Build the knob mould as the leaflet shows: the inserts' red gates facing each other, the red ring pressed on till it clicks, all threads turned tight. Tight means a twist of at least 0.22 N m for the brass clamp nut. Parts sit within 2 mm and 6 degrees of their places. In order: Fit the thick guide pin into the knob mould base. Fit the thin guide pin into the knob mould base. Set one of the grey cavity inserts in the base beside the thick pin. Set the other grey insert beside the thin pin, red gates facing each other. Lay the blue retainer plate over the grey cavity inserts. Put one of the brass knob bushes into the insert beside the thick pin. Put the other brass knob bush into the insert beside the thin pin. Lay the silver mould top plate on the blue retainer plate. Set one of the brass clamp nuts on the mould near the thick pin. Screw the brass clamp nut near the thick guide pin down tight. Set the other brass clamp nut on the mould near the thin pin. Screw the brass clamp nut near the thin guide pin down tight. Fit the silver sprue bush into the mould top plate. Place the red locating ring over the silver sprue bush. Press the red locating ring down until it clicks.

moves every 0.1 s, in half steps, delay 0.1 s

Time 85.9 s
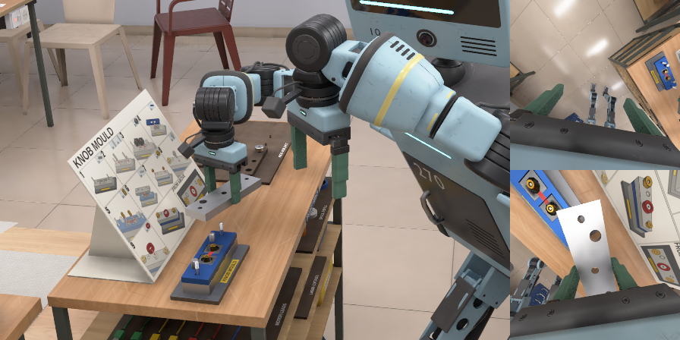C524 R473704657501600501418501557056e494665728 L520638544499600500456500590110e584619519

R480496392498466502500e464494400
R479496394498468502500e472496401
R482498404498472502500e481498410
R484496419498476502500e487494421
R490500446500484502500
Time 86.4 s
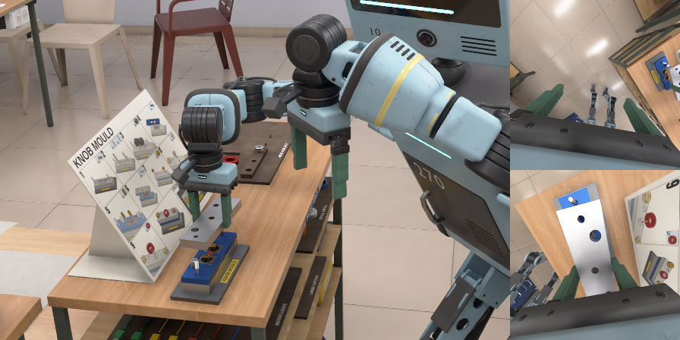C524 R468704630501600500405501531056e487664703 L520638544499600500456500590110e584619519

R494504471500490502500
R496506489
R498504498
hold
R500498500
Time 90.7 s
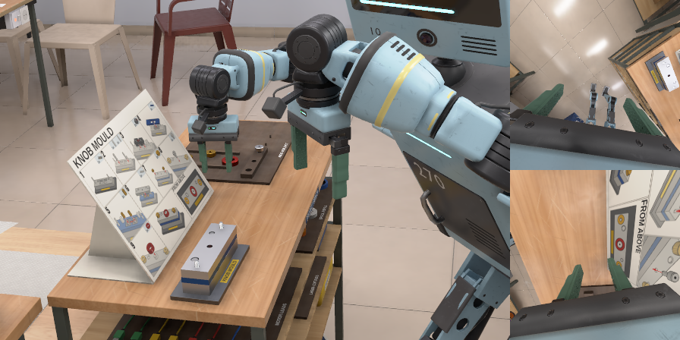C524 R469706709500600500400500507046e523659763 L520638544499600500456500590110e584619519

R492500606500492500500
R484500605500492500500
R475500603500492500500
R465500600502494500500
R453500596502494500500
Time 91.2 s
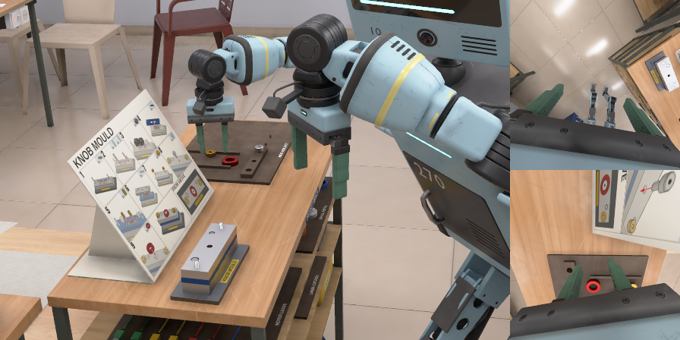C524 R464706737501600500400501500046e533655769 L520638544499600500456500590110e584619519

R444500593502494502500
R438502588500492502500
R437506586500492502500
R445520573502492500500
R458540552
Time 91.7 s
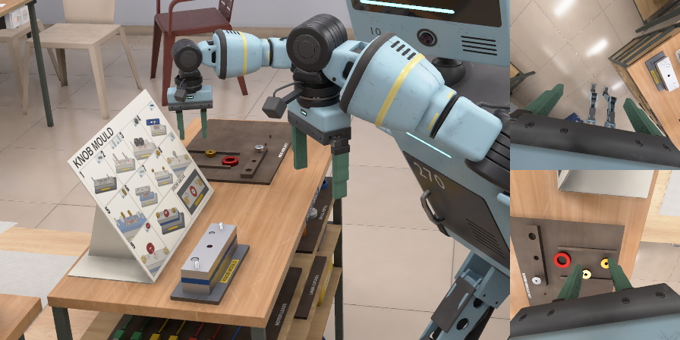C524 R449707761500600500400500493046e525658765 L520638544499600500456500590110e584619519

R473548532
R486542514502500502500
R495530503
R498516500
R498508500
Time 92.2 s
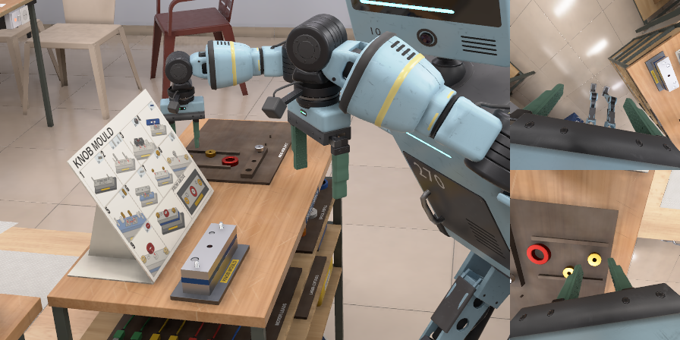C524 R445717765500600501400500492046e522661762 L520638544499600500456500590110e584619519

R500504498
hold
R500500500
hold
R500506500
R500514500
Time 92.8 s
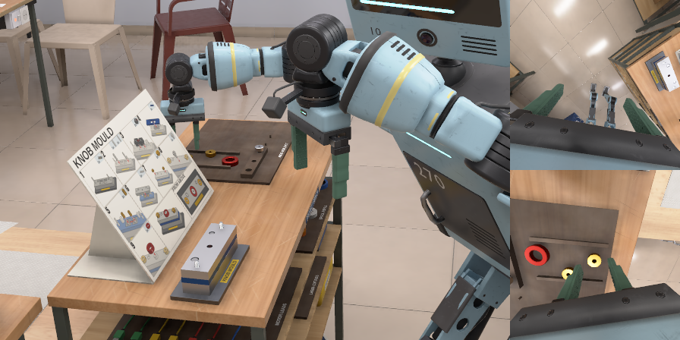C524 R445718765500600501400500492046e522661762 L520638544499600500456500590110e584619519

R502524500498500500500
R502528500
R502528500
R500522500
R500514500500502500460
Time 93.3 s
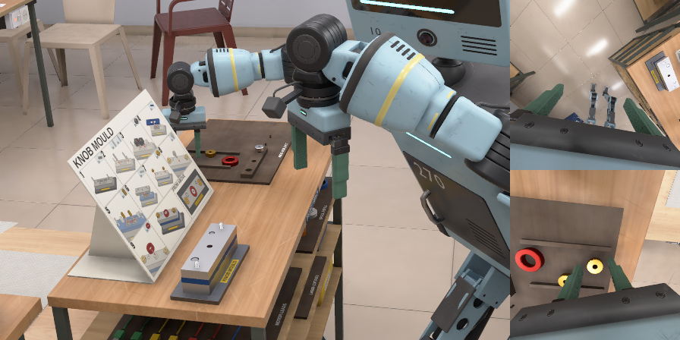C524 R446724765500600500400500492046e522662762 L520638544499600500456500590110e584619519

R500506500500502500460
R500502500500500500460
R500500500500500500472
hold
hold
R500490500
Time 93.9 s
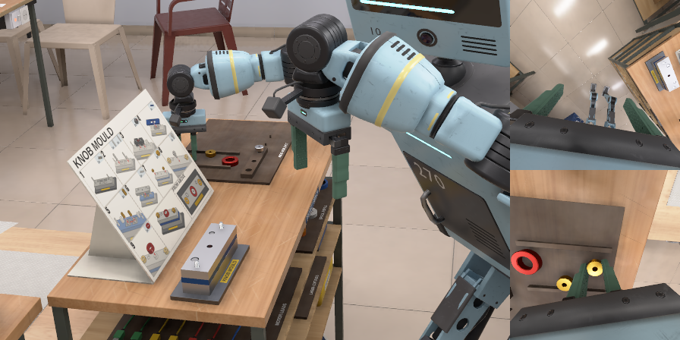C524 R446725765500600500400500493025e522662762 L520638544499600500456500590110e584619519

R500472500
R500448498
R505426493
R513420480500492500500
R526432459500480498500
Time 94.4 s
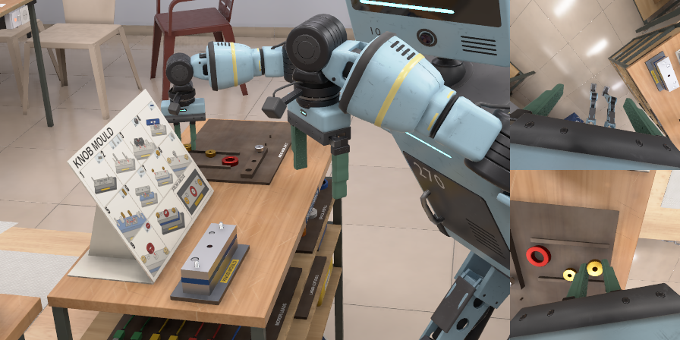C524 R446712764500600500400500493025e524659764 L520638544499600500456500590110e584619519

R539454441500468498500
R547476426500460500500
R553492413500454500500
R557500401500452500500
R555502391498454498500
